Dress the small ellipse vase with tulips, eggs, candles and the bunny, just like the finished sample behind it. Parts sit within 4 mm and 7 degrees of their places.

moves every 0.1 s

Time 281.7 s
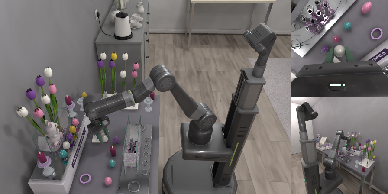C540 R441745463519597486430503428034e519661483

R516441515505519501497
R521444519506521501497
R527448524506523501500
R532452526506524501497
R539459524505526501500
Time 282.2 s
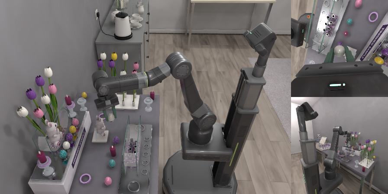C540 R452719472512599490409507459034e539649491

R544466519504527501497
R548474512504527501500
R551482506503527502500
R555490499501527502500
R558495495499528502500
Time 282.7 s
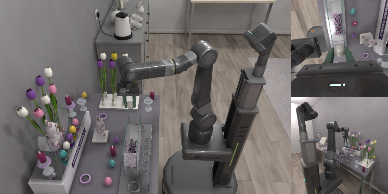C540 R477704479504600492401505509034e569640499

R557501490498528501500
R555506487498528501500
R546511483498527502500
R537515481498527502500
R525520478499528502500
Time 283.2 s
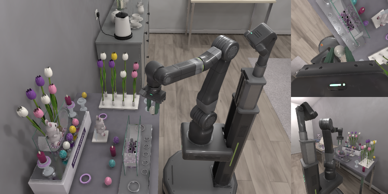C540 R507708471494599489421502561034e595640513

R514525476499528502500
R501530473499528502500
R491534471499528503500
R482539469500527504497
R476543468500526505497
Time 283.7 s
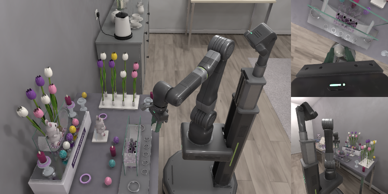C540 R507725456484599495462499593034e587639510

R474548470499525505497
R476551474498523505497
R481551480498519505497
R486549486499515504497
R492543492499510503497
